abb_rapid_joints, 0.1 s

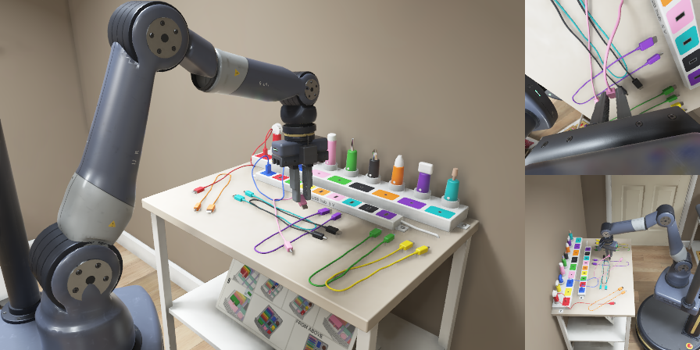R joints -22 30 75 -8 77 108, 502 149 86, 1 -13 -99, 99 10 0, 15. Torso joints 343. Base. Camera 151 -653 481, 29 88 -37, 95 -31 0
MoveAbsJ [-22.0,30.5,75.2,-7.5,76.7,108.1], vmax, fine, tool0;
g_MoveTo 14.7;
Set_torso [343.4];
Set_base [0.0,0.0,0.0];

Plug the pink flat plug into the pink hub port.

MoveAbsJ [-18.8,32.8,70.9,1.6,76.3,99.6], vmax, fine, tool0;
g_MoveTo 0.0;
Set_base [-0.1,0.1,0.0];
